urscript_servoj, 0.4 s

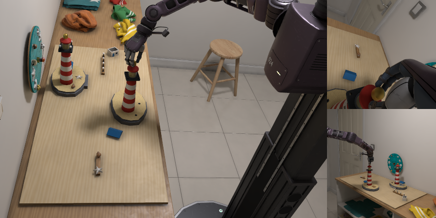R joints 77 68 -107 78 127 -35 -60, 491 -356 283, -1 -1 -100, 72 70 -1, 23, tips 13 21 104, 20 57 105, 5 57 105, -8 34 55, -18 33 50. Torso joints 920. Base. Camera 669 784 1032, -22 -74 -64, -98 14 17
servoj([1.3406, 1.1931, -1.8677, 1.3578, 2.2242, -0.6075, -1.0431])
rq_move(181)
set_thumb([0.013, 0.021, 0.104])
set_index([0.020, 0.057, 0.105])
set_middle([0.005, 0.057, 0.105])
set_ring([-0.008, 0.034, 0.055])
set_little([-0.018, 0.033, 0.050])
set_torso([0.920])
set_base([0.000, 0.000, 0.0000])

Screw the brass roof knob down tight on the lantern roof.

servoj([1.2362, 0.9655, -1.6641, 0.8856, 2.3486, -1.2477, -1.8205])
rq_move(182)
set_index([0.020, 0.056, 0.105])
set_ring([-0.009, 0.034, 0.055])
set_little([-0.018, 0.034, 0.049])
